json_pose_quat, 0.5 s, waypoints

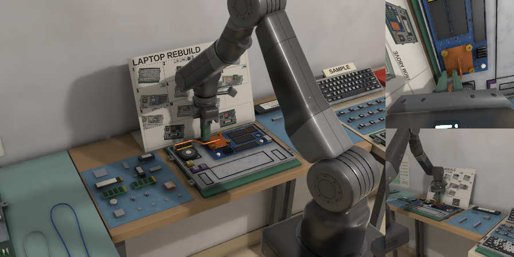R 589 58 41, 0 0 -100, -99 12 0, 12. Base. Camera -507 653 835, 76 -38 -52, -45 -89 -1
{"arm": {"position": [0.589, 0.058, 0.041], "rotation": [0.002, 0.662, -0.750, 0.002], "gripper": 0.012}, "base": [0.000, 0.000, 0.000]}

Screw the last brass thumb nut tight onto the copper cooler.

{"arm": {"position": [0.590, 0.059, 0.040], "rotation": [-0.002, 0.221, -0.975, 0.000], "gripper": 0.000}}
